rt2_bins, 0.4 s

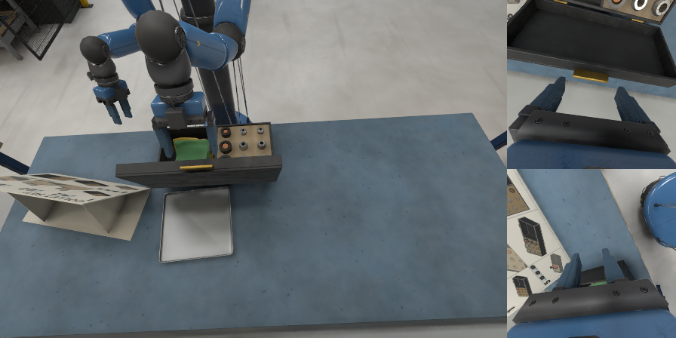R 364 -299 153, 34 -10 -94, -84 43 -34, 40. L 665 15 352, 37 -2 -93, 5 100 0, 92. Base. Camera 958 143 788, -46 1 -89, 10 99 -4

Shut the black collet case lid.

0 128 128 128 128 128 128 146 137 127 103 128 128 128 5 128 128 128
